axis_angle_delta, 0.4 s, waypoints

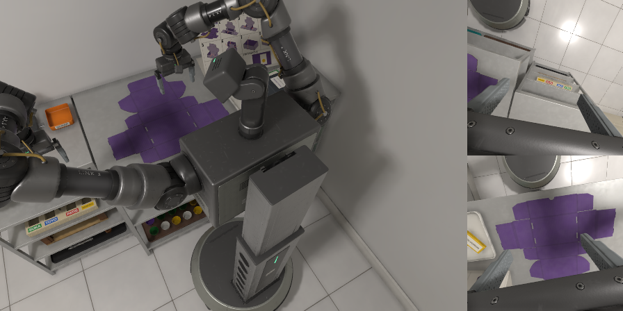R 457 26 305, 0 0 -100, 0 100 0, 110. L 359 522 293, 0 0 -100, 0 100 0, 110. Base. Camera -365 352 1091, 47 -34 -82, -55 -83 3

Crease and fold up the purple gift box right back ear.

right position: 0.0 0.1 0.0; rotation: -0.91 -0.41 0.00 0.1
left position: -0.1 0.1 0.0; rotation: -0.64 -0.77 -0.05 0.1
base: 0.0 0.0 -0.9
